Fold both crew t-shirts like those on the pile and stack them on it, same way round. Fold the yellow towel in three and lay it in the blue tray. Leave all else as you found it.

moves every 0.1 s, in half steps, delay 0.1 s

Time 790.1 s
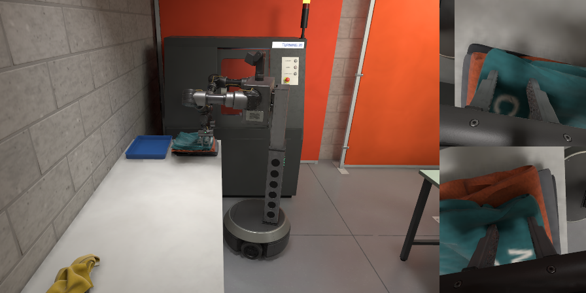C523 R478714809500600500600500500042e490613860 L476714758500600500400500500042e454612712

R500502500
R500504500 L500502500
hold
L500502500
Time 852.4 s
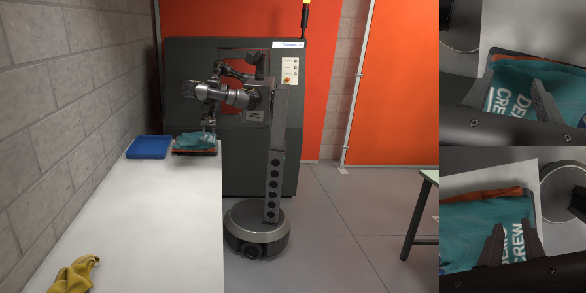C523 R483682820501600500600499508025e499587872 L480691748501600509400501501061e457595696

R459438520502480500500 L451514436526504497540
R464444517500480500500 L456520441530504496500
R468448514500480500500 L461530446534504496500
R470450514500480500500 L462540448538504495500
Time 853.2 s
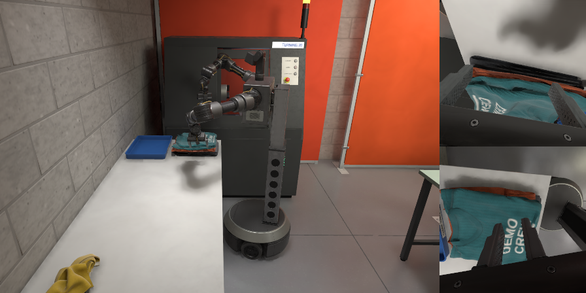C523 R470661826501600500594499534025e505573872 L465705727509586550401506509109e479617642

R489478506500486500500 L485564472530504498500e527540479
R493484503500490500500 L490550481522502500500
R496492503500494500500 L494528491512502500500
hold
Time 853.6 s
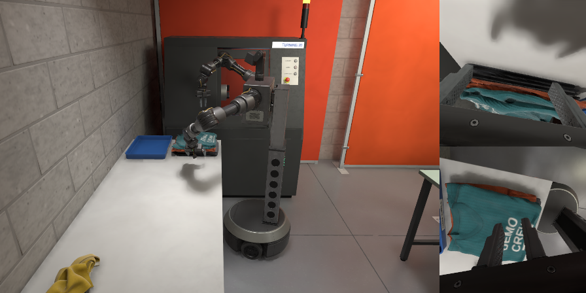C523 R468657827501600500591499542025e507569871 L462717722512575565401505512109e485625637

L500500502
hold
R502500500
L500500500
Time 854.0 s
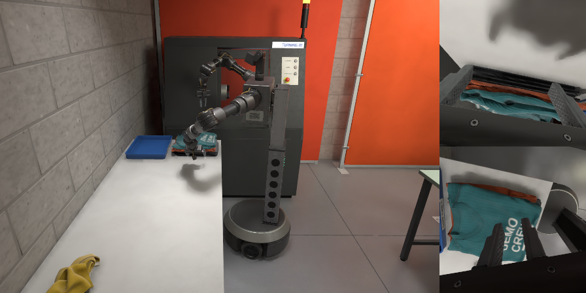C523 R467657827500600500591499542025e507569871 L462717722512575565401505513109e485626637

R500502498500500500474 L498498500500500500460
R491510498500502500500 L495486507494498503460
R483522495500506502500 L490470512487496507460
R474538491501512504500 L482452522479494508460
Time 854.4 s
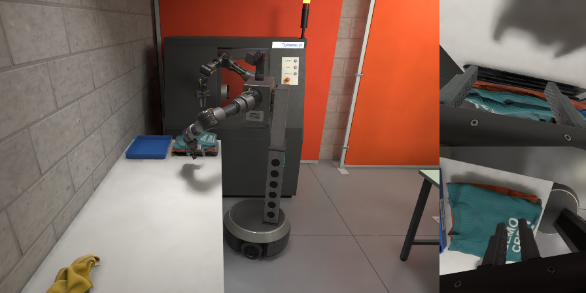C523 R466658827500600500591499542010e507569870 L461716723511576564401504512089e485626637

R467548488499514504500 L477442529471494509460
R461556485499516506500 L472438538466492513460
R456560484499518506500 L469438540462492513460
R456562484499518506500 L467448543462492515460
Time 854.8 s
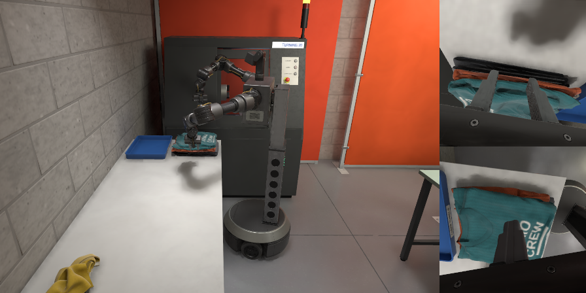C523 R460667824498600500594502533000e502576868 L457705728502587549400499507034e479619641

R458562483499518506500 L466458547462492513500e425438608
R458562481500518508500 L465476553464492513500e425446622
R458560481500518508500 L464488560467492510500e432456635
R456558484497516507500 L464500568473494507500
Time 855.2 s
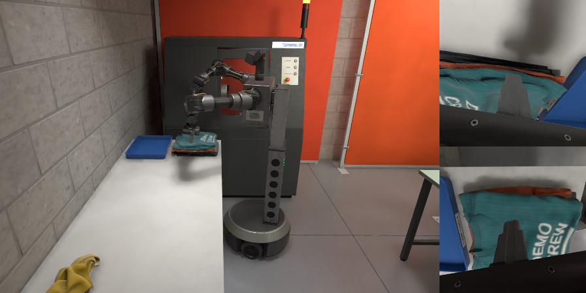C523 R452679821494600501598506521000e496585863 L450698737492596527400491502000e466608660

R456556480497514507500 L461502576476494504500
R457554479497514507500 L460504581478496504500
R462556481499514506500e482542467 L462506578480496504500
R464558484499516506500 L466510567480496504500
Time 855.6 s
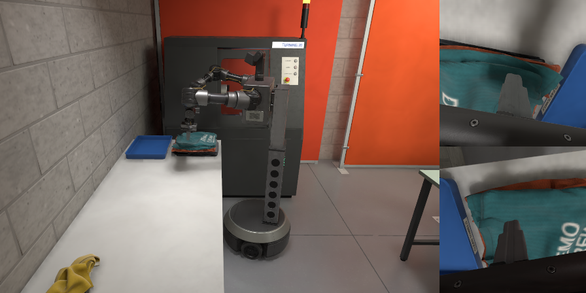C523 R443690817490599500599510511000e491595857 L443699752488599511401488501000e457604686

R467560488500514508500 L470514555480496504500
R476564490499512506500 L477526539
R483564495498508502500 L481538530494498503500
R489556496498506500500 L487544517
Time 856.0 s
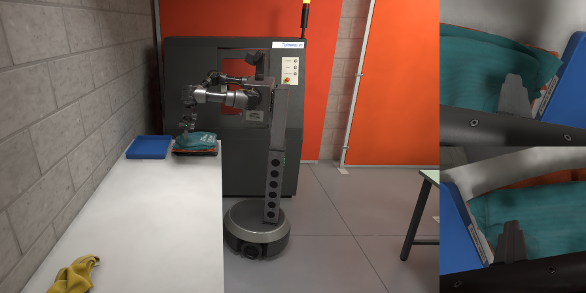C523 R438702815487599500599513503000e488604852 L437702762487599501401487500000e454605707

R491544496 L491540508
R496524499500502502500 L496526503
hold
R502500500
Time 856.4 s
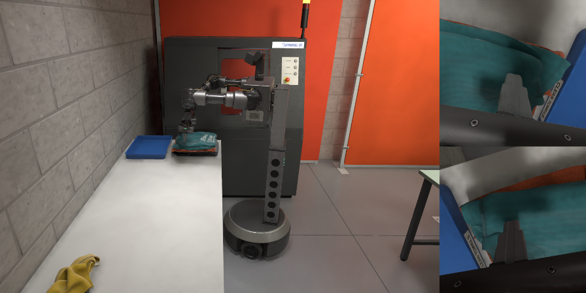C523 R436709815486599500599514500000e487611849 L436709763486599501401486499000e454611710

R502500500
hold
R500504500 L500504498
R498514500 L500514500
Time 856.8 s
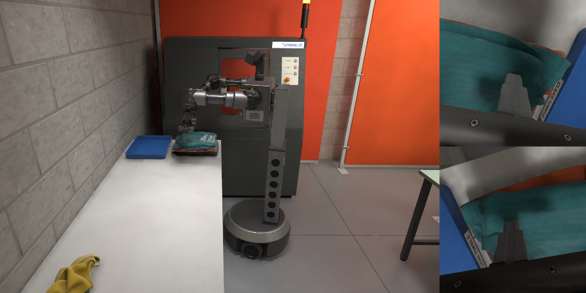C523 R436710815486599500599514500000e488611849 L436709763486599501401486499000e454611710

R498522500 L500522500498502500500e500506512
R498526500 L500526500e500512510
R498524500500502500500 L500524500e499512506
R498524500 L500526500
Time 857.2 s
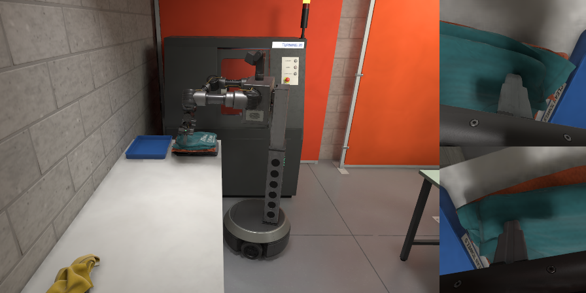C523 R436714815486599500599514500000e487614849 L436713763486599500401486500000e454612712

R500518498 L500520500
R500510500
hold
L500500500
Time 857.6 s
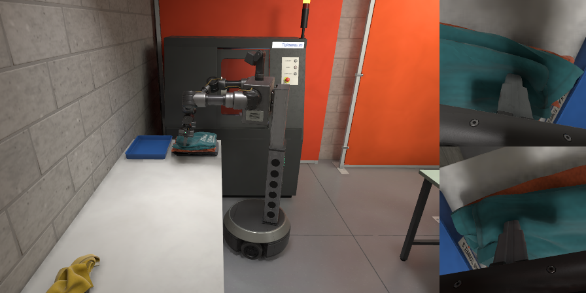C523 R436717815486599500599514499000e487617848 L436717763486599500401486500000e454615712

R500500500
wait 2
R496500501 L498500500500500498500
R494500499 L494500501
R490500500 L490500500
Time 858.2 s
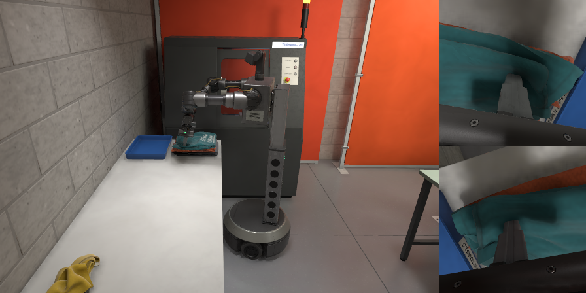C523 R435717815486599500599514500000e487617848 L435717763486599500401486500000e454615712

R486500501 L486500501
R484500499 L484500499
R482502499 L482500501
R482502499 L482502499
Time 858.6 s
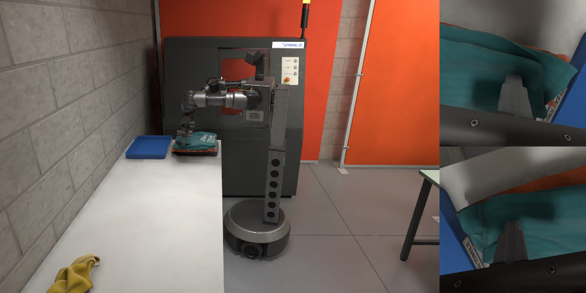C523 R433717814486599500599514499000e487618845 L433717763487599500401487500000e454615713

R482502501 L482502499
R484500499 L484500499
R486500499498498500500 L484500501
R487500498 L486500501
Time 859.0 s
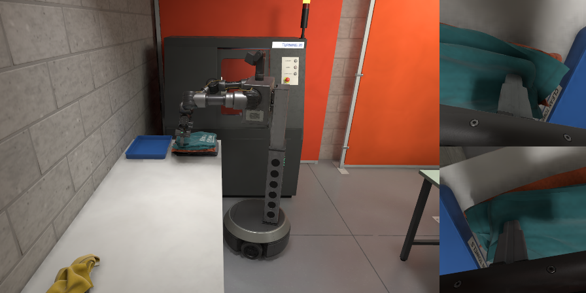C523 R429717814486599500599514500000e486619842 L429717763487599500401487500000e454616714

R490500502 L490500500
R494500501
L498500500
hold
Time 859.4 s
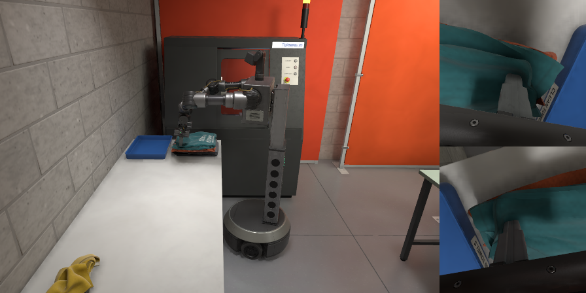C523 R428717815486599499599514500000e486620841 L428717763487599500401487500000e454616714

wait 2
R500506500 L500506500
R500512500502502500500 L500512500
R502516500 L500516500
R500514500 L500514500
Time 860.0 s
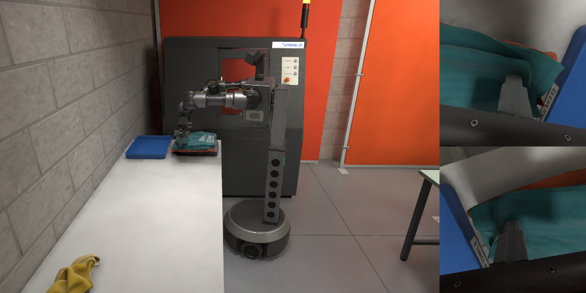C523 R428718815486599500599514500000e486621840 L428718763487599500401487500000e454617714

R500510502 L500510500
L500506500
hold
R500502500
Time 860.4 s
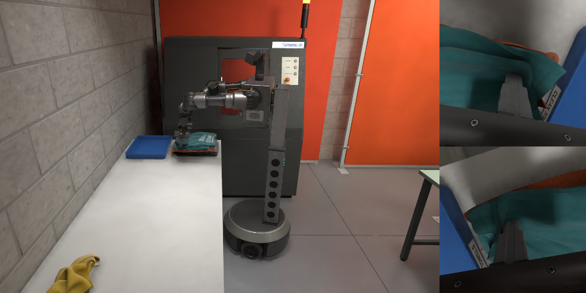C523 R428720815486599500599514499000e486622839 L428720763487599500401487500000e454618715

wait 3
R500502500
hold
R494502499 L494502499
R490502500 L490502500
R486502501 L486504499
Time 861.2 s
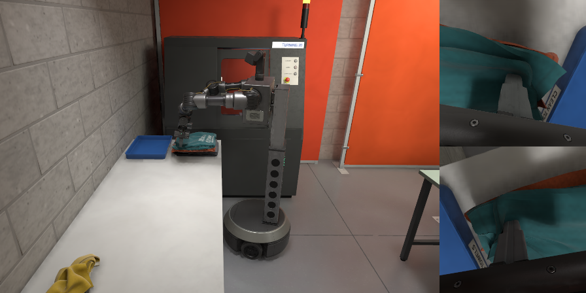C523 R428720815486599500599514499000e486622839 L427720763487599500401487500000e454618715

R486502501 L484504499
R484502499500500502500 L484504499500498502500
R484502499 L484502501
R484502499 L484502499
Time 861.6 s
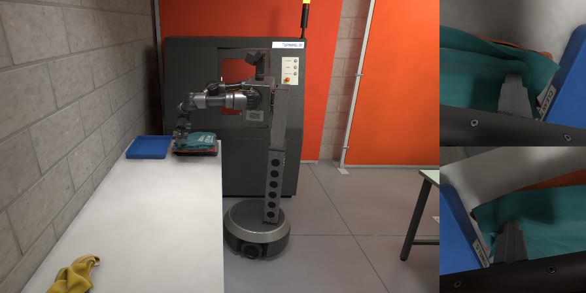C523 R425720815486599500599514499000e486623836 L425720763486599500401486500000e454619715

R486502501 L484502501
hold
R496502499
R498502500 L498502498
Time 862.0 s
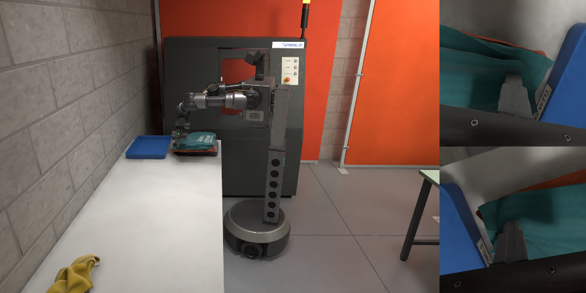C523 R423720815486599500599514500000e486625833 L423720763486599500401486500000e455619716

hold
hold
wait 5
R498484500500498500540 L498484500500502500540
R498464500500498500540 L500464500500502500540
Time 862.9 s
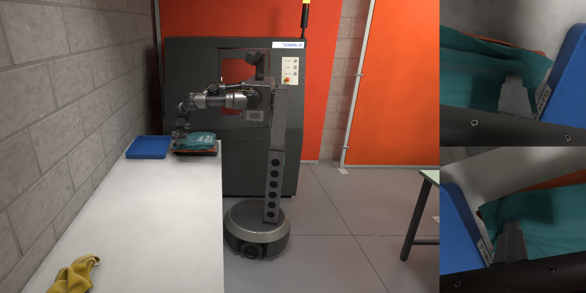C523 R423720815486599500599514500000e486625833 L423720763486599500401486500000e455619716

R500438500500498500540 L500438500500500500540e498450490
R506424501500498498540 L506424499500500498540
R515410505499498496540 L513410495500500498539
R526406509499496496529 L527406491501498496500
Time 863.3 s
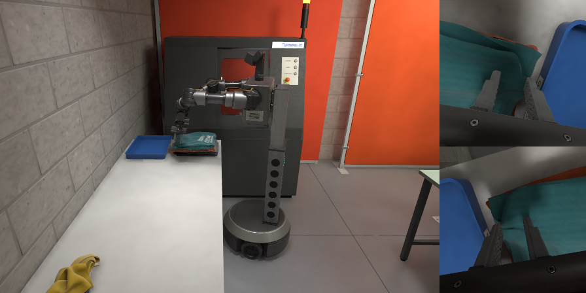C523 R423708815486599500599514501038e486617837 L423708763486599500401486500042e454611714

R541406513501494494500 L538406485501498496500
R554408516501492494500 L547408481501498494500
R565410520501494494500 L556412475499498494500e511434459
R570412526501494494500 L562414470499496494500e515430459
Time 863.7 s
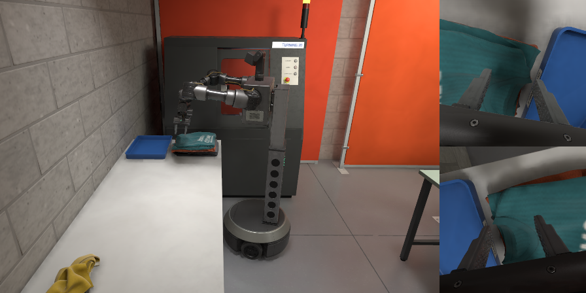C523 R431690817489599500599511505059e488603846 L430690760489599501401489499060e455600707

R574418527501494494500 L566418471499496494500e521420461
R575422529501492494500 L565422469500496492500e525424461
R573428529500492492500e537438556 L561426468500494492500
R571430531500492492500e542430549 L561430466500490492500e527438460
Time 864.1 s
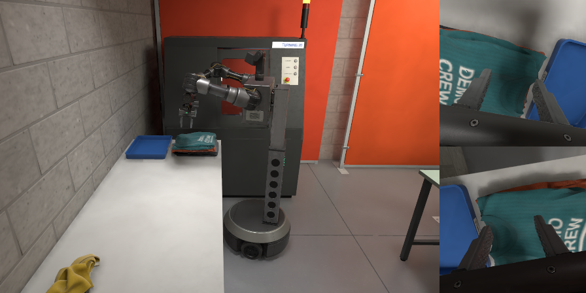C523 R445675822492600500599508509059e493589859 L442675754492600501400492496060e459585699

R573434533500492492500e546432548 L560434464500488492500e531434462
R576436537500492492500e548440552 L562438462499488492500e533440459
R577442541500494492500e554440547 L562442462499488492500e530454456
R572448539499494492500e555442543 L558448465499488494500e528466454
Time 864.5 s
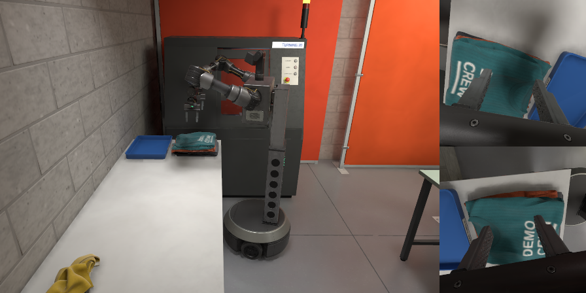C523 R459662829496600500599504514059e502577869 L454662747496600500401496489060e464573691

R561460531499496494500 L547460471501490494500e523476461
R545472524499496494500 L534472475
R525486514 L520486486
R509496506 L507496495500498498500
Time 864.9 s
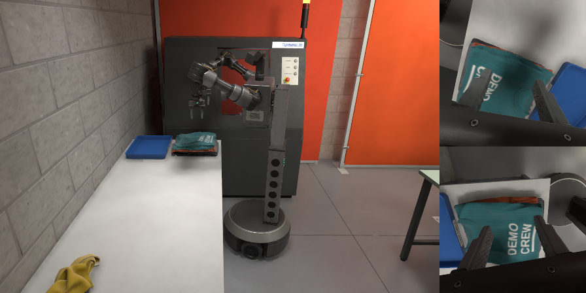C523 R469655834499600500598501517059e511568877 L462655742499600500401499484060e469568683

L500500500
hold
hold
B500500501
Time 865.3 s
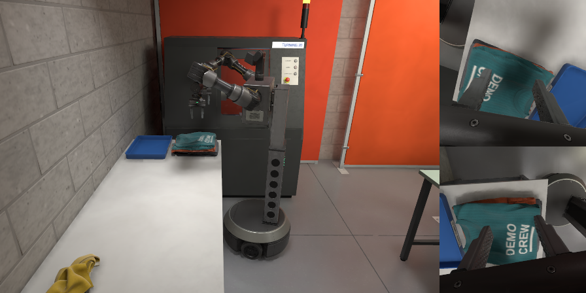C523 R470655835500600499598500517059e512568878 L462655742500600500401500483060e470568683

B500500506
B500500513
B500500520
B500500526
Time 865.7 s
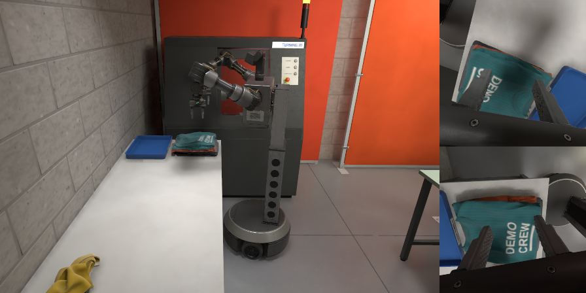C523 R468655832500600499598500520059e510568876 L463655739500600500402500481060e471568681

L501500496 B500500533
B500500539
R500498498 B500500545
B500500551
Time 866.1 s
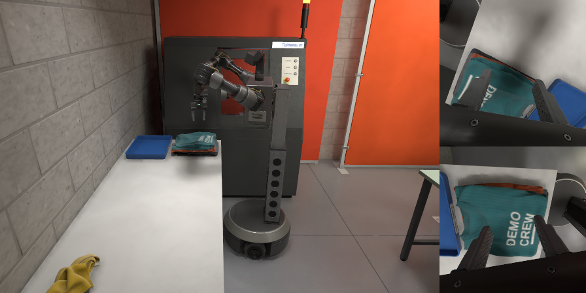C523 R462655821500600499596500529059e500568870 L466655727500600500404500471060e479568671

B500500556
B500500561
R502500498 B500500566
R502500498 L502500498 B500500570
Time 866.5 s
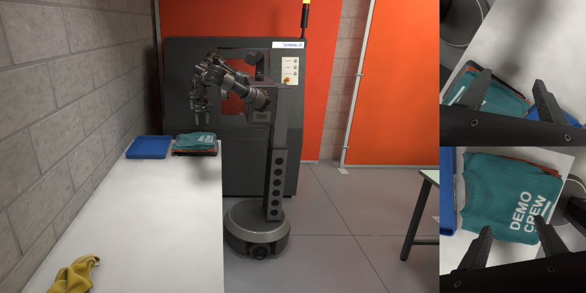C523 R454655800500600500589500545059e485568855 L474655708500600500410500455060e495568656

B500500575
B500500578
B500500581
R502500500500498502500 B500500583
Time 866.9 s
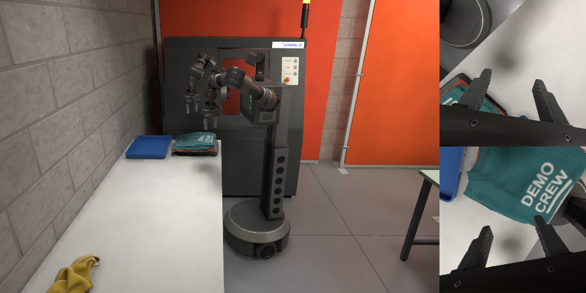C523 R450655771500600500578500563059e468568832 L489655686500600500422500437060e520568640

B500500586
B500500588
R500498498 B500500589
B500500588
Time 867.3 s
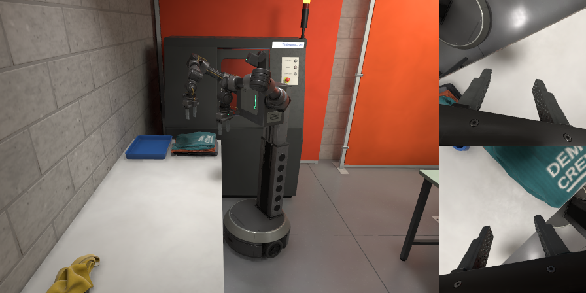C523 R452655738500600500559500581059e455568802 L511655665500600500440500420060e553568628

B500500588
B500500588
B500500589
B500500587
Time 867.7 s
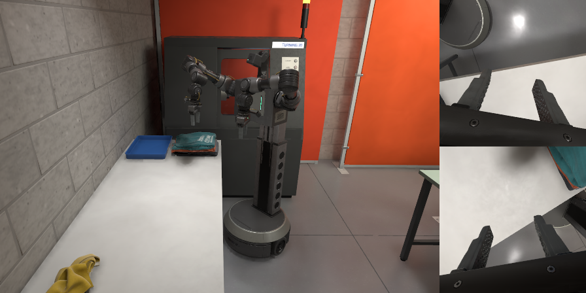C523 R463655706500600500536500593059e449568768 L539655651500600500463500407060e588568626

R502500502 B500500584
B500500581
B500500579
B500500575
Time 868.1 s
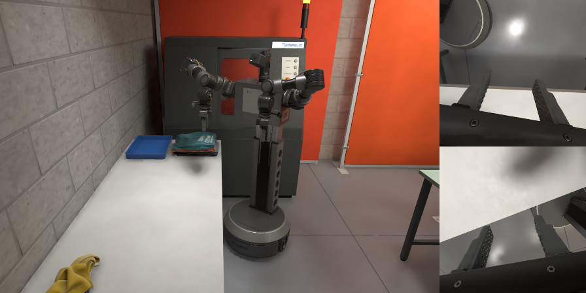C523 R484655676500600500510500600059e454568729 L571655643500600500489500401060e630568634

B500500570
B500500566
B500500561
B500500555
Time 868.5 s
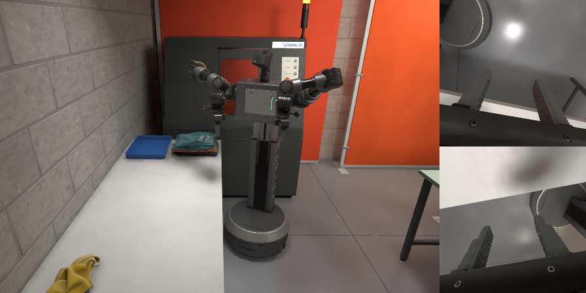C523 R500655661500600500493500600059e461568710 L592655643500600500506500400060e649568643

B500500551
R496498503 B500500545
L498498500 B500500539
B500500532
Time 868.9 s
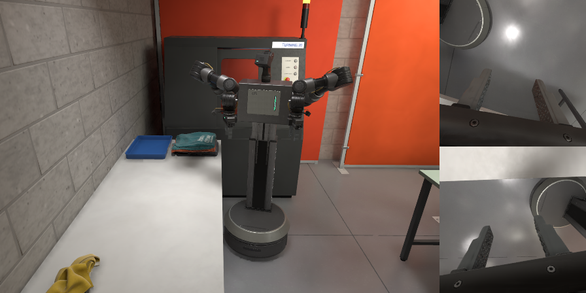C523 R516655650500600500479500598059e471568692 L609655646500600500520500402060e666568654

B500500526
L498500500 B500500520
B500500513
R498500500502502500500 L496500501 B500500506
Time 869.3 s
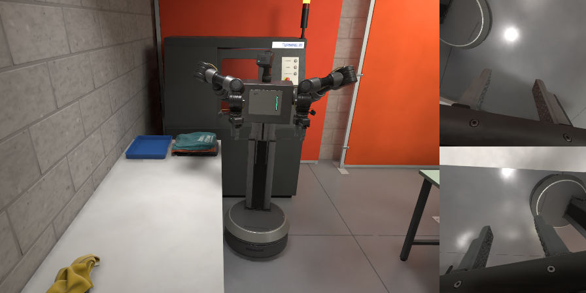C523 R524655646500600500472500596059e477567684 L617655648500600500527500404060e675568661

B502500501
B506500500
B512500500
R500502498 L501502496 B519500500
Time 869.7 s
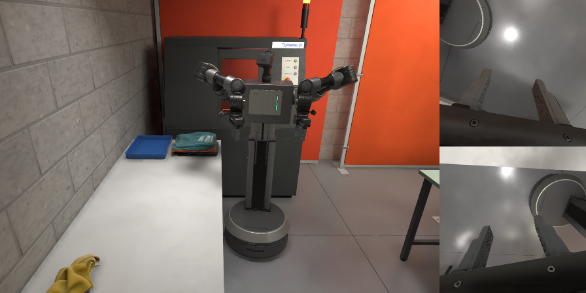C523 R524654645500600500472500596059e478568682 L617654648500600499528499404060e676568661

B525500500
B529500500
B534500500
B540500500
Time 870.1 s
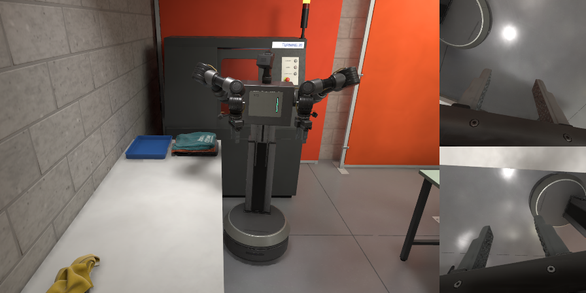C523 R523655634500600500472500596059e476568672 L616655636500600500528500404060e674568652

B545500500
B550500501
B554500501
B558500501
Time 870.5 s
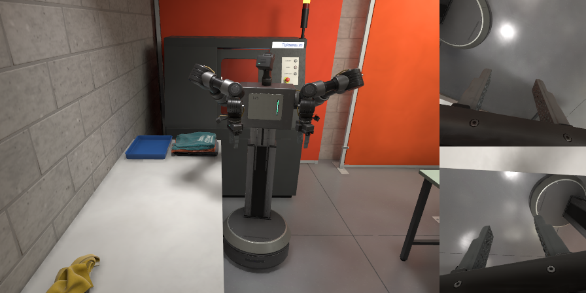C523 R520655615500600500472500596059e474568654 L614655618500600499528500404060e672568634

B562500501
B566500501
B567500501
B570501501
